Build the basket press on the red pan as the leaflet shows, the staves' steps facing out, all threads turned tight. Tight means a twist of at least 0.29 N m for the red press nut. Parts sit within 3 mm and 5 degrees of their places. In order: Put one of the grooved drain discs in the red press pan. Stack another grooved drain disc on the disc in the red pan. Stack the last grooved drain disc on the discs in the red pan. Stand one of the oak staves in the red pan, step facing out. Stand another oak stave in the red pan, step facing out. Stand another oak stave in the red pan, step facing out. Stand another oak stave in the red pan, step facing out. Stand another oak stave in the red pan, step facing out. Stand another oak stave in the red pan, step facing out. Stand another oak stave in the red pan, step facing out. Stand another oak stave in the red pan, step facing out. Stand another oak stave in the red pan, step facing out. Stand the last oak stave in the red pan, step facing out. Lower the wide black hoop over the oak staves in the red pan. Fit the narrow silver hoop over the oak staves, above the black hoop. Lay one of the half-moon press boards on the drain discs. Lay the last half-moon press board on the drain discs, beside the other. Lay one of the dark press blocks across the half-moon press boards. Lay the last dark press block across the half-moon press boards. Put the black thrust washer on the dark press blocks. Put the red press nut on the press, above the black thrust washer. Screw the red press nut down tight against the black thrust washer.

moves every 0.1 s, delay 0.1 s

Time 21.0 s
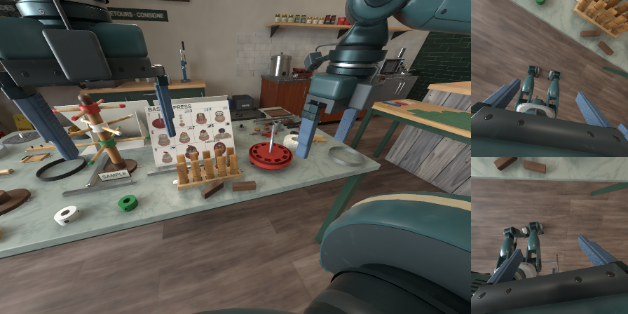C534 R545538318500600501586500551110e610499283 L463526299500600501586500551110e414486244

hold
R500497500 L500497500
R500490500e500491500 L500490500e500491500
R500483500e500483500 L500483500e500482500
R500480500e501479500 L500480500e499478500
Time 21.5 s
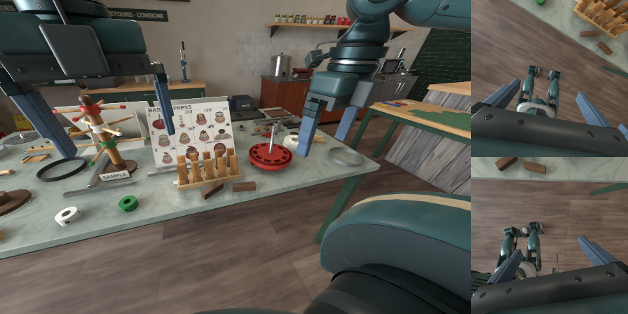C534 R545537318500600501586500551110e610499283 L463525299500600501586499551110e414487244

R500484500e501482500 L500484500e499482500
R500491500e500490500 L500491500e499489500
hold
hold
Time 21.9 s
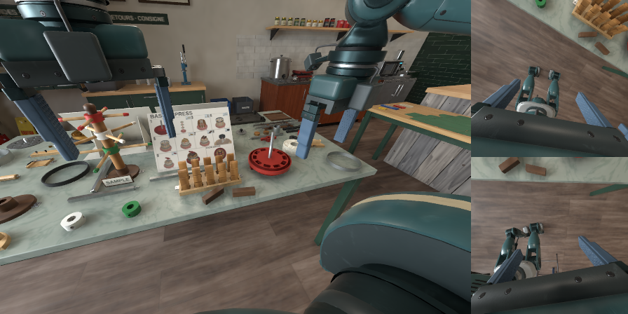C534 R545538318500600501586500551110e610499283 L463526299500600501586500551110e414486244

hold
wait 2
R500500501
R501500504501499501500
R503499509502497503500e503505500
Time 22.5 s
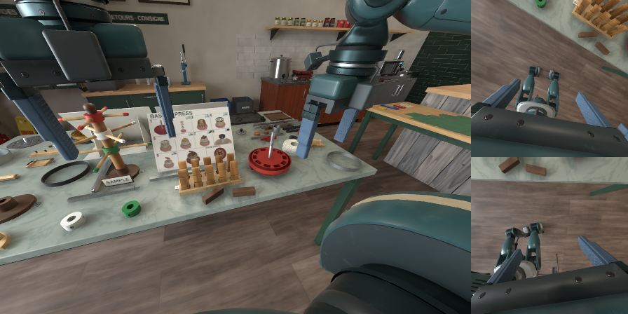C534 R545538318500600501586500551110e610499283 L463526299500600501586500551110e414486244

R505499516503496504500e505507499
R508499522505495505500e507510499
R510500527507493506500e509514499
R513500533508491507500e510517500
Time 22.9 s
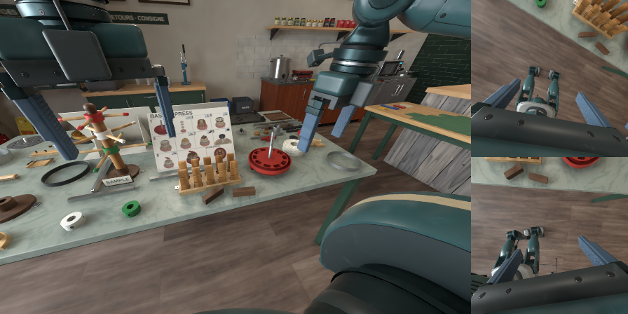C534 R547538324494600505583502556110e612502283 L463526299500600501586499551110e414486244

R517502538509490507500e510519501
R521505542511489505500e510521502
R525508545513488504500e510524502
R528511548513486502500
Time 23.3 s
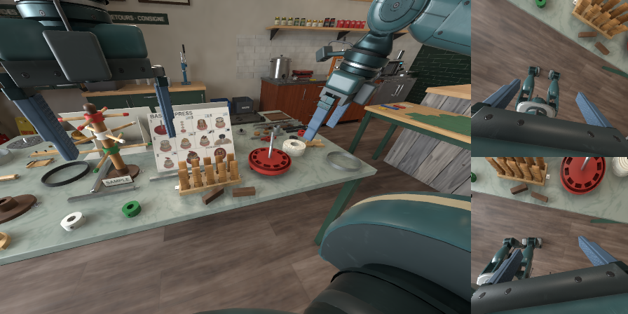C534 R554539340483597516574502567110e616510283 L463526299500600501586499551110e414486244

R531515550514485499500
R533521551515484496500e505526509
R534526551515483493500e504529511
R533530550514481489500e501528515
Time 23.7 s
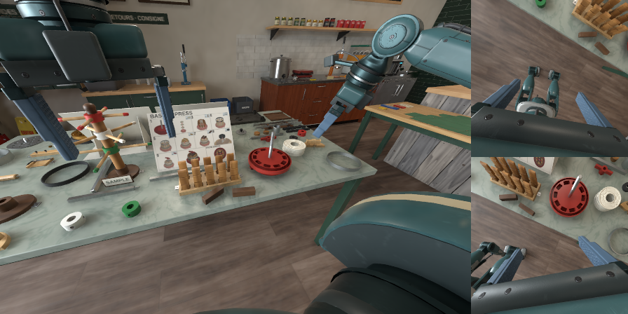C534 R567545361478593530557487581110e619521286 L463526299500600501586499551110e414486244

R532533549513480486500e498527518
R530534547512479482500e496523518 L500500500
R528535545511478479500e494521520
R525534542509477477500e493518519
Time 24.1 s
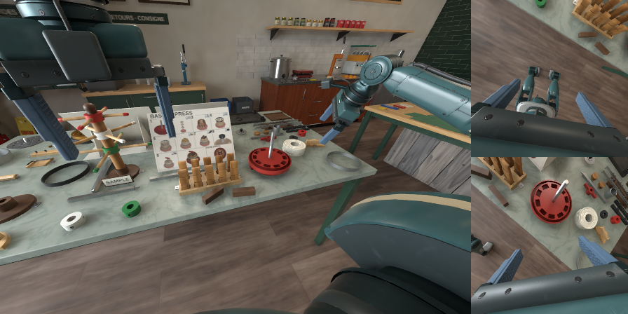C534 R581559381484590541527464589110e619532293 L463526299500600501586499551110e414486244

R523531540508476475500e491514520
R521528537507475472500e490511520
R518523535506476471500
R516517532504477471500
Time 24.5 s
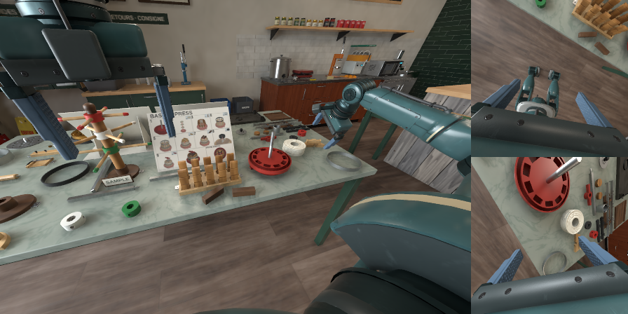C534 R591572398500587549480452586110e615539302 L463526299500600501586499551110e414486244

R515512529502478471500e488506518
R514507527502479472500e488499516 Le499498500
R512502525501481474500e489497513
R512497523501481474500e490497513 Le500501500
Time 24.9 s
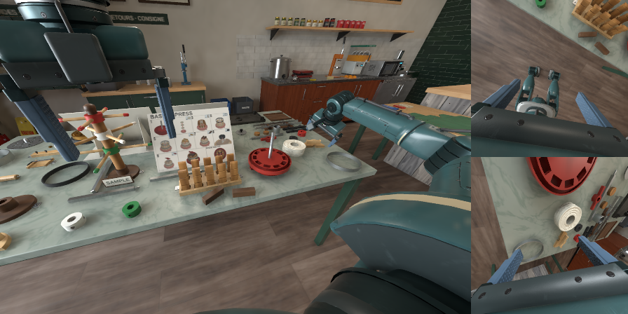C534 R596579409516583554441464573110e610542309 L463526299500600501586500551110e414486244

R510496519500485477500e491498510
R508495514500489482500e493497508 Le500501500
R506496511499491485500
R504495508500494490500
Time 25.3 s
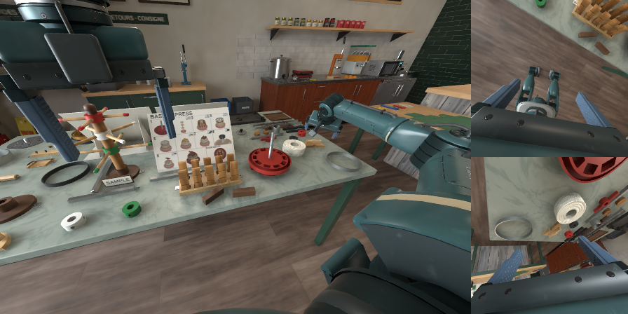C534 R601578419531574560416491554110e606540314 L463526299500600501586500551110e414486244

R502498504500497494500
hold
hold
R500509500
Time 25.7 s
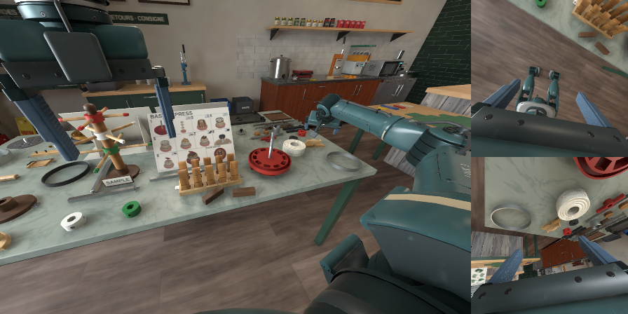C534 R602576421535571562413500549110e605540315 L463526299500600501586500551110e414486244

R500521500500500500460
R501538500500500500460
R500550500500500500460
R500557499500500501460
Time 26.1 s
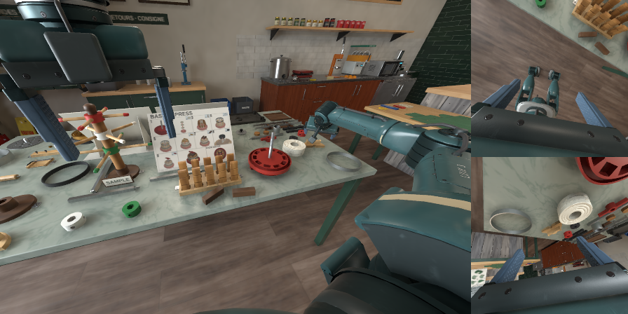C534 R602585421535571562413500549098e604542316 L463526299500600501586500551110e414486244

R500557499500500501467
R500544499e493506507
R499529499
R499512500
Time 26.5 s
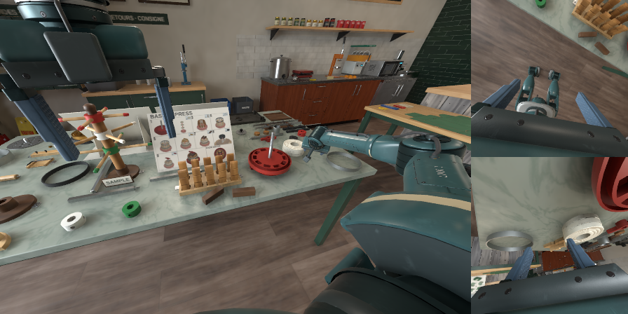C534 R602606421535571562413500549067e602545318 L463526299500600501586500551110e414486244

hold
hold
hold
R500500500 B503501499
B510502495
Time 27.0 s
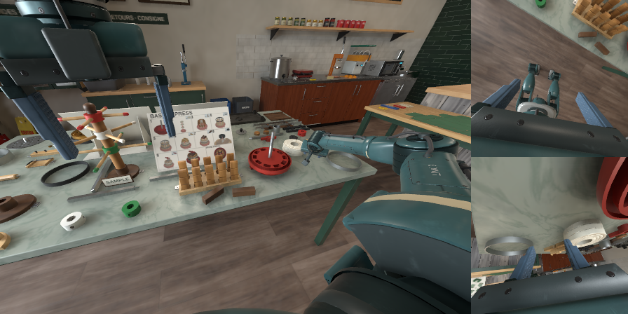C534 R602610421535571562413500549056e601545319 L463526299500600501586499551110e414486244

B521504490
B533506485
B544509480
B552510476
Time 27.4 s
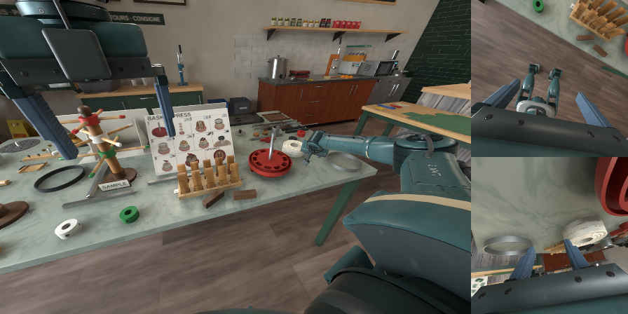C534 R602610421534571562413499549056e600546319 L463526299500600501586500551110e414486244

B558511473
B563511471
B565512470
B566512469
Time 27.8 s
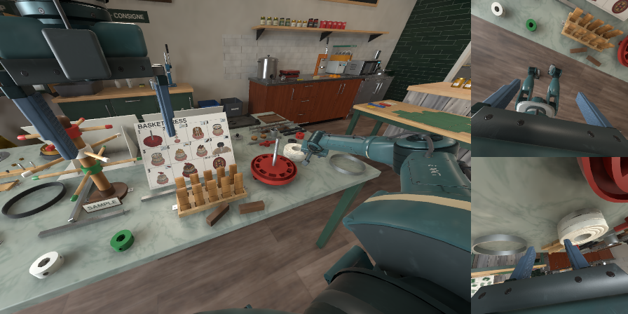C534 R602610421534571562413500549056e601546319 L463526299500600501586500551110e414486244

B565512470
B562511472
R501500500 B556510474
B548509477
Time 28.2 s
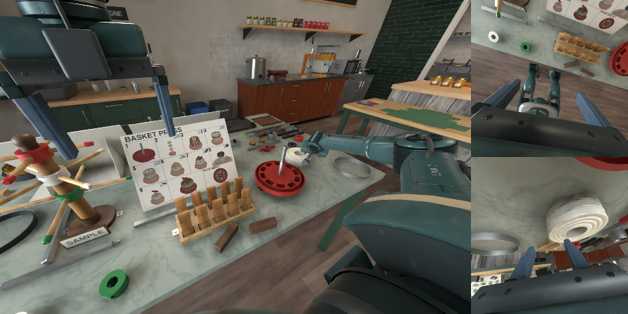C534 R602610421535571562413500549056e601545319 L463526299500600501586500551110e414486244

B539508482
B529506487
B518504492
hold
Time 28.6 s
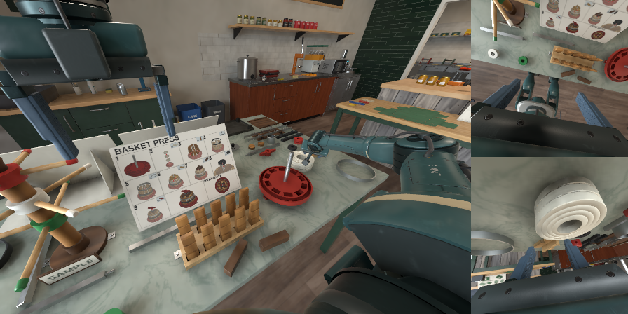C534 R602610421535571562413500549056e600545319 L463526299500600501586500551110e413486245

hold
hold
hold
hold
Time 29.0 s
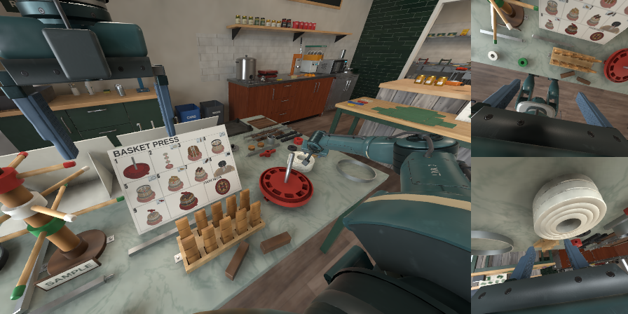C534 R602610421535571562413500549056e601546319 L463526299500600501586500551110e414486244

hold
hold
R499502502
R498504504500499500500
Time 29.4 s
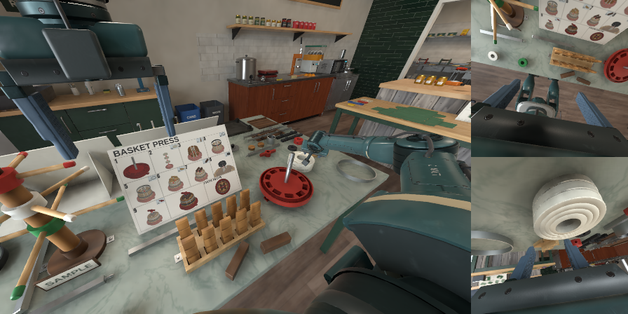C534 R602610421535571562413500549056e601546319 L463526299500600501586500551110e414486244

R498504503
hold
R500500500
hold
hold
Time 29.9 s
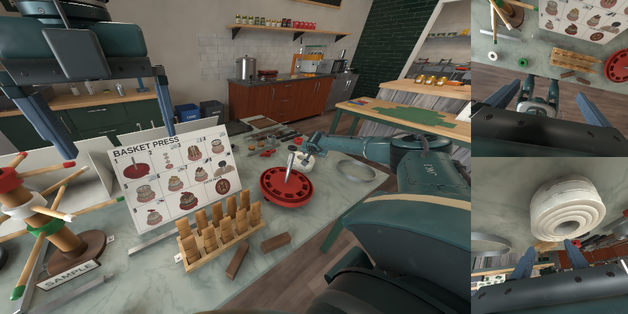C534 R602611422534571562412500548056e600546320 L463526299500600501586500551110e414486244

R501508498
R503516496
R503519497499501499500
R501515499500501499460
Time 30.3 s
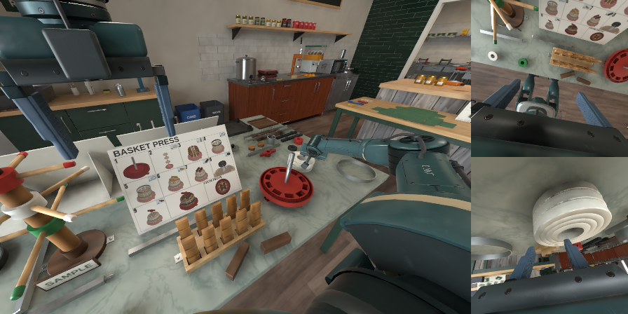C534 R602614422534571562412500548056e600547320 L463526299500600501586499551110e414486244

R500510500500500500460
R500505499500500500460
R500501499500500500460
R500501500500500500490
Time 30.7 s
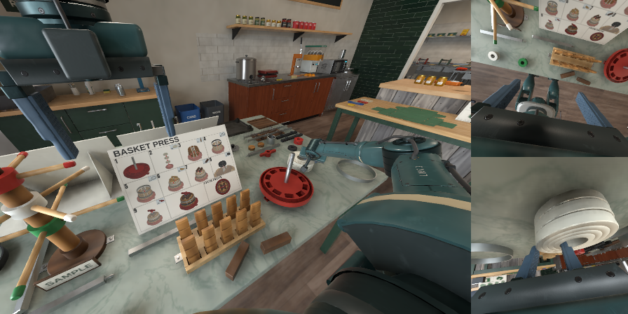C534 R602619421535570562413500549042e598548321 L463526299500600501586499551110e414486244

R500501500500500500490
R500501500500500500490
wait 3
R500492500
R498480498
R494463492
R489452483
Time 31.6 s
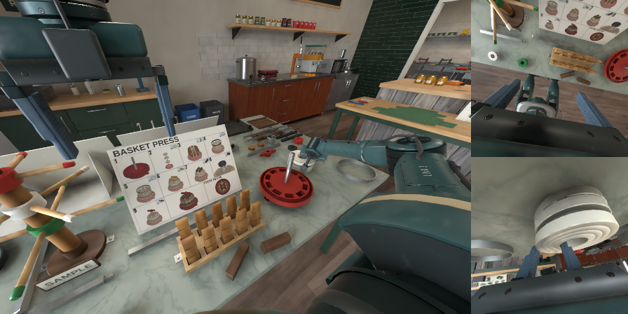C534 R602615421535571561413501549042e600547319 L463526299500600501586500551110e414486244

R483448475500500501500
R479450469
R475453463
R473456459
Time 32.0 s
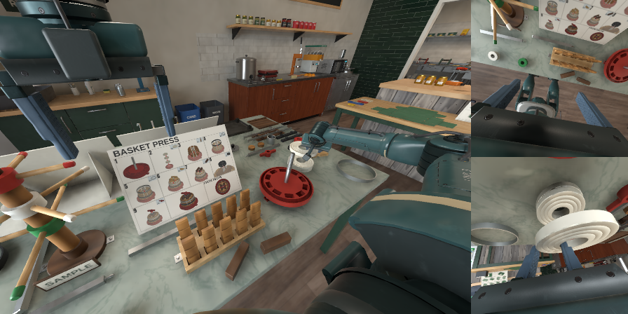C534 R596595411535571562413500549042e609542310 L463526299500600501586500551110e414486244

R471459457
R471462456
R470465454
R469469453
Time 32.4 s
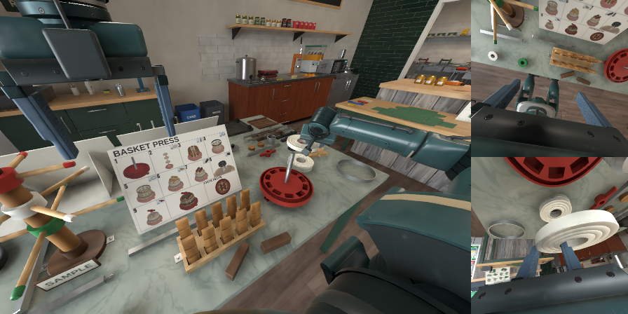C534 R584578393535571562413500549042e615541302 L463526299500600501586500551110e414486244

R470481456
R475495462
R484509476
R493516489
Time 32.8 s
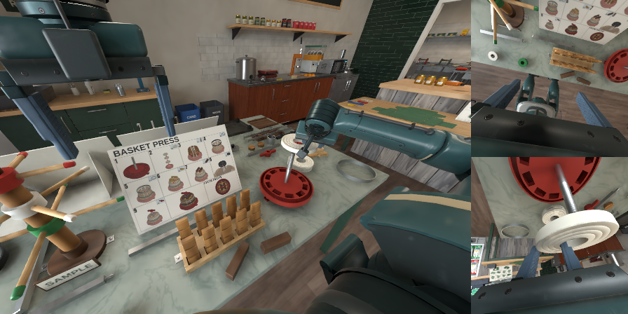C534 R572569375535571562413500549042e616541301 L463526299500600501586500551110e414486244

R498513497
R499505500500500501500
R500500500
hold
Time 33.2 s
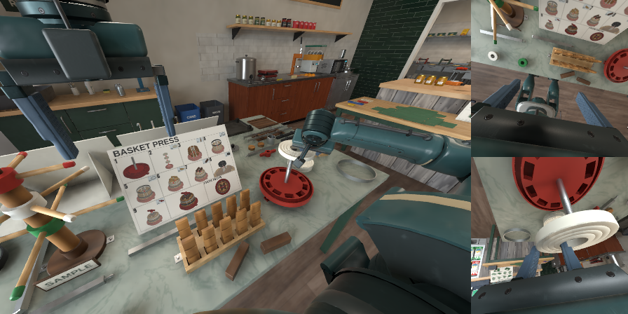C534 R570574372535571561413500549042e616541300 L463526299500600501586500551110e414486244

hold
hold
R498508500501500500500
R497519500502499500500
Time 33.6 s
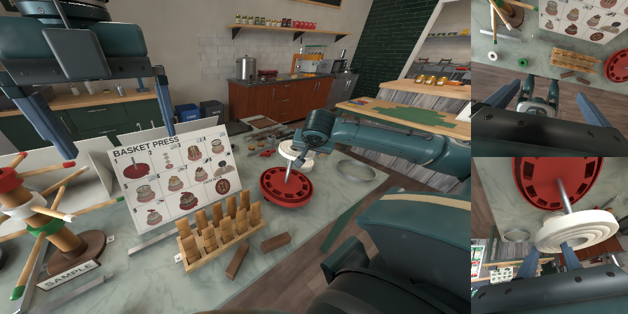C534 R570574372534571562413500549042e616541300 L463526299500600501586500551110e414486244

R497531500
R499539500
R499543500
R500543499
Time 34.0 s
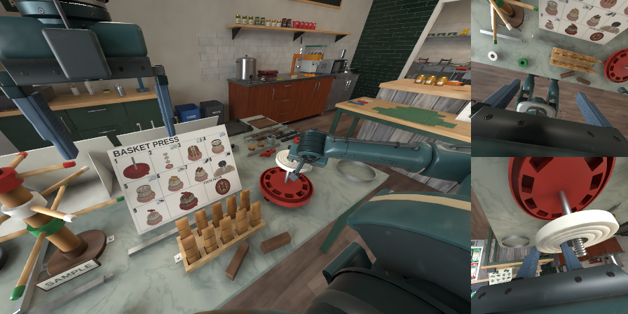C534 R569588372534570563412500548042e616541301 L463526299500600501586500551110e414486244

R500543499
R500540499
R499533499
R500523499
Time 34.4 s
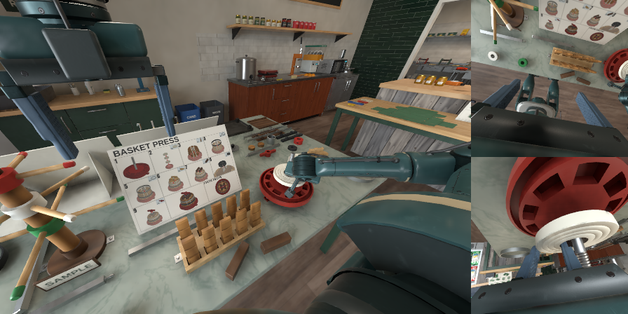C534 R569606372534570563412500548042e613543304 L463526299500600501586500551110e414486244

R500511499
R500504499
hold
hold
hold
